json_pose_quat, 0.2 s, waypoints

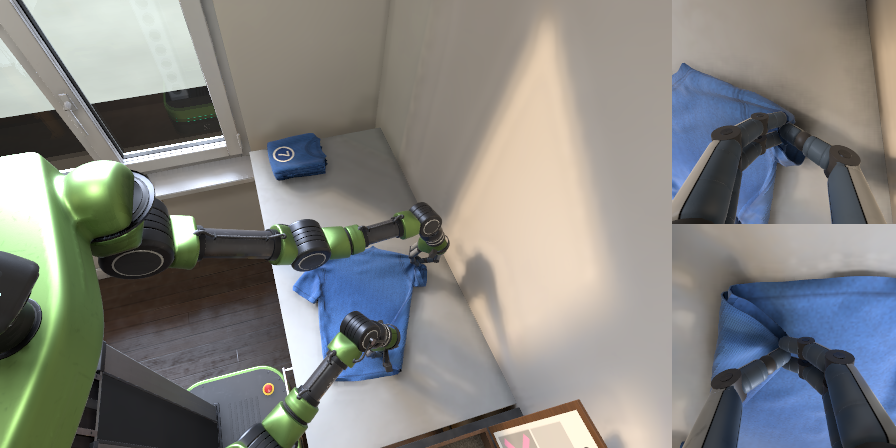R 546 40 818, 1 0 -100, -100 7 -1, 0, tips 0 -2 141, 12 3 144, -12 3 144. L 759 275 847, -15 8 -98, 89 -42 -17, 0, tips 0 4 141, 12 -6 145, -12 -7 144. Base. Camera 342 -212 1925, 15 54 -83, 97 -25 1
{"right": {"position": [0.546, 0.040, 0.818], "rotation": [0.003, -0.683, 0.730, -0.002], "gripper": 0.000, "thumb": [0.000, -0.002, 0.141], "index": [0.012, 0.003, 0.144], "middle": [-0.012, 0.003, 0.144]}, "left": {"position": [0.759, 0.275, 0.847], "rotation": [0.074, -0.842, -0.533, 0.045], "gripper": 0.000, "thumb": [0.000, 0.004, 0.141], "index": [0.012, -0.006, 0.145], "middle": [-0.012, -0.007, 0.144]}, "base": [0.000, 0.000, 0.000]}

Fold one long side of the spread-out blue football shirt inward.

{"right": {"position": [0.546, 0.041, 0.822], "thumb": [0.000, 0.009, 0.135], "index": [0.012, -0.006, 0.139], "middle": [-0.012, -0.007, 0.139]}, "left": {"position": [0.748, 0.277, 0.858], "rotation": [0.036, -0.862, -0.504, 0.030], "thumb": [0.000, -0.007, 0.135], "index": [0.012, 0.005, 0.139], "middle": [-0.012, 0.004, 0.139]}}
